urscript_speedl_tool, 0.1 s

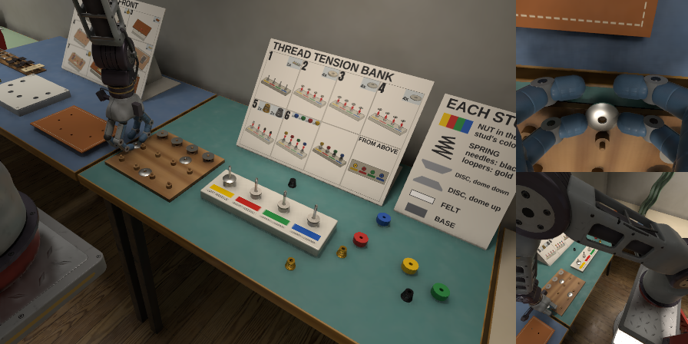R -311 566 816, 0 100 0, 46 0 89, 21, tips 18 -20 131, 18 17 130, -18 20 131, -18 -21 131. Base. Camera 575, 4 62 79, 100 -6 0

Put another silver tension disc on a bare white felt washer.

speedl(in_tool([0.001, 0.001, 0.007, 0.00, 0.00, 0.00]), a=5)
rq_move(230)
set_thumb([0.000, 0.011, -0.001])
set_index([0.000, -0.013, -0.001])
set_middle([0.000, 0.000, 0.000])
set_ring([0.000, 0.000, 0.000])
set_base([0.000, 0.000, 0.00])
